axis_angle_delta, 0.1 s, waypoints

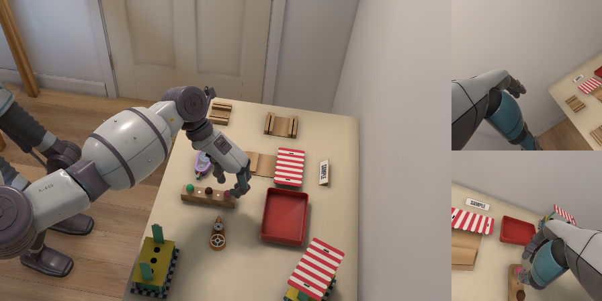R 775 -147 888, 0 1 -100, 93 -36 0, 24, tips 22 36 153, 30 80 155, 6 80 154. L 706 331 1264, 0 0 -100, -100 0 0, 119, tips 22 14 152, 30 -130 154, 6 -130 154. Base. Camera 940 -886 1885, -15 64 -76, 97 25 2

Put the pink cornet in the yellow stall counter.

right position: 0.0 0.0 -0.6; rotation: 0.11 -0.89 0.45 0.2; gripper: 2.4; thumb: 0.0 0.0 0.0; index: 0.0 0.0 0.0; middle: -0.1 0.0 0.0
left position: -0.1 0.1 0.0; rotation: -0.93 -0.15 0.34 0.1
base: 0.0 0.1 0.0
